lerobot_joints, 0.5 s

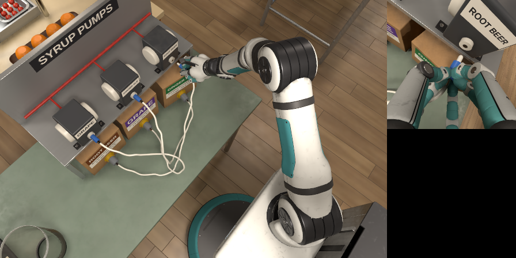R joints 33 50 102 -68 -25 148, 674 -280 281, 69 1 -72, -21 -96 -21, 9, tips 0 -12 144, 11 -4 144, 6 9 143, -6 12 145, -12 -6 145. Torso joints 954. Base. Camera 245 256 1321, 21 -31 -93, -77 -64 4
{"j1.pos": 32.8, "j2.pos": 49.6, "j3.pos": 101.7, "j4.pos": -67.6, "j5.pos": -24.7, "j6.pos": 147.7, "grip.pos": 6, "thumb_x.pos": 0.0, "thumb_y.pos": -12.3, "thumb_z.pos": 144.4, "index_x.pos": 10.9, "index_y.pos": -3.8, "index_z.pos": 144.0, "middle_x.pos": 6.1, "middle_y.pos": 9.3, "middle_z.pos": 143.4, "ring_x.pos": -6.5, "ring_y.pos": 12.4, "ring_z.pos": 144.8, "little_x.pos": -12.4, "little_y.pos": -5.8, "little_z.pos": 144.6, "t1.pos": 953.9, "forward.pos": 0.0, "left.pos": 0.0, "turn_left.pos": 0.0}

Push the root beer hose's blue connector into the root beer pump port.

{"j1.pos": 31.7, "j2.pos": 52.2, "j3.pos": 96.8, "j4.pos": -73.1, "j5.pos": -23.3, "j6.pos": 153.6, "grip.pos": 0, "thumb_x.pos": 0.0, "thumb_y.pos": -11.3, "thumb_z.pos": 143.3, "index_x.pos": 7.2, "index_y.pos": -2.5, "index_z.pos": 142.2, "middle_x.pos": 5.0, "middle_y.pos": 7.5, "middle_z.pos": 142.4, "ring_x.pos": -5.5, "ring_y.pos": 7.1, "ring_z.pos": 142.3, "little_x.pos": -8.4, "little_y.pos": -2.6, "little_z.pos": 142.3, "t1.pos": 953.9, "forward.pos": 0.0, "left.pos": 0.0, "turn_left.pos": 0.0}
